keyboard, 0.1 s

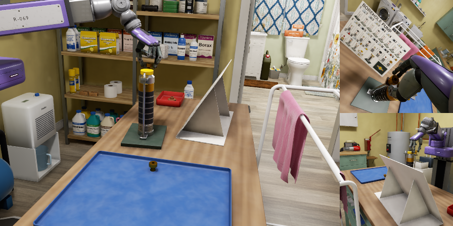R -69 218 1138, -1 100 -1, 98 1 -20, 33, tips 15 23 122, 24 71 123, 6 71 123, -8 30 73, -18 31 65. Base. Camera 503, 2 34 94, 100 -5 0

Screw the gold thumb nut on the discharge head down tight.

> q11 x1 ring 0 1 1
